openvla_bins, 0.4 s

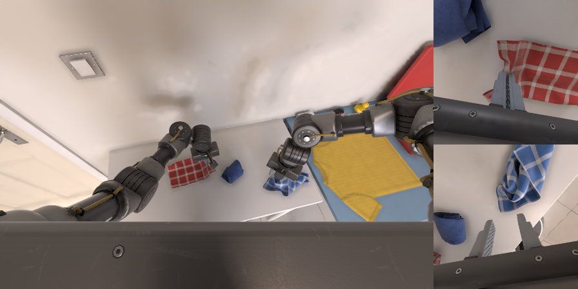R 244 126 768, 0 50 86, 84 47 -28, 38. L -43 76 870, 6 49 87, -96 26 -8, 2. Base. Head 0 60. Camera 1620, 0 -50 -87

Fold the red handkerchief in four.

128 128 128 128 128 128 88 125 127 125 129 129 127 0 128 128 128 128 128
